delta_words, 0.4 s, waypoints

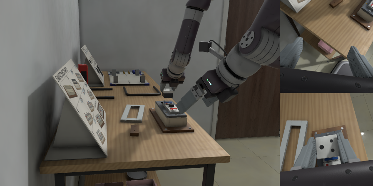R 134 261 1121, -12 71 70, 99 2 15, 44. L 152 189 635, -41 72 55, 80 -1 60, 94. Base. Camera 398, 1 25 97, 100 -2 0

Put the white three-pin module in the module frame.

R left 3 down 16 away 16 tipaway 0 close 12 L right 0 B500500500
